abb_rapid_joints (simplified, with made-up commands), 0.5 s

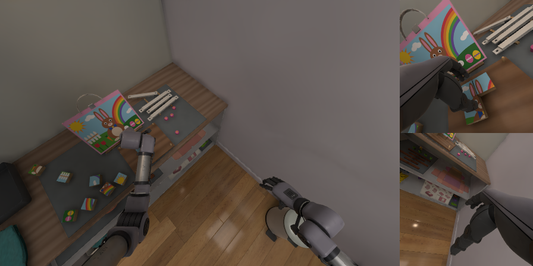R joints -50 51 133 29 -36 4, 260 -329 96, 0 0 -100, 86 52 0, 96, tips 15 -12 123, 26 105 124, 5 106 125, -16 106 122, -40 102 103. L joints 13 1 86 -25 -72 49, 537 351 82, 1 -2 -100, -69 -73 0, 61, tips 15 -9 125, 24 -85 126, 5 -84 126, -12 -41 61, -27 -38 55. Torso joints 600. Base. Head 1 64. Camera 221 1 832, 43 1 -90, 2 -100 0
T_ROB_R: MoveAbsJ [-50.1,51.3,132.9,28.7,-36.1,4.3], v10, fine, tool0;
T_ROB_R: g_MoveTo 96.0;
T_ROB_R: Set_thumb [15.1,-12.1,123.1];
T_ROB_R: Set_index [25.9,105.4,124.4];
T_ROB_R: Set_middle [5.0,106.3,125.3];
T_ROB_R: Set_ring [-16.1,106.2,121.7];
T_ROB_R: Set_little [-39.7,102.1,103.2];
T_ROB_L: MoveAbsJ [12.7,1.3,85.8,-25.1,-72.4,49.0], v10, fine, tool0;
T_ROB_L: g_MoveTo 60.8;
T_ROB_L: Set_thumb [15.1,-8.7,124.5];
T_ROB_L: Set_index [23.9,-84.7,125.8];
T_ROB_L: Set_middle [5.0,-84.2,125.6];
T_ROB_L: Set_ring [-11.5,-41.2,61.3];
T_ROB_L: Set_little [-27.2,-37.9,55.5];
Set_torso [600.3];
Set_base [0.0,0.0,0.0];
Set_head [0.9,64.4];

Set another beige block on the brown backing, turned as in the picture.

T_ROB_R: MoveAbsJ [-50.2,51.1,133.0,28.7,-36.2,4.3], v10, fine, tool0;
T_ROB_R: Set_thumb [15.0,-12.0,123.1];
T_ROB_R: Set_ring [-16.1,106.2,121.8];
T_ROB_R: Set_little [-39.7,102.0,103.2];
T_ROB_L: MoveAbsJ [-4.7,7.0,106.0,-25.2,-83.4,62.0], v300, fine, tool0;
T_ROB_L: g_MoveTo 61.2;
T_ROB_L: Set_thumb [15.3,-8.7,124.5];
T_ROB_L: Set_index [24.4,-85.3,125.8];
T_ROB_L: Set_middle [5.0,-84.5,125.6];
T_ROB_L: Set_ring [-11.6,-40.4,64.8];
T_ROB_L: Set_little [-27.1,-37.7,59.3];
Set_base [-0.1,0.0,0.0];
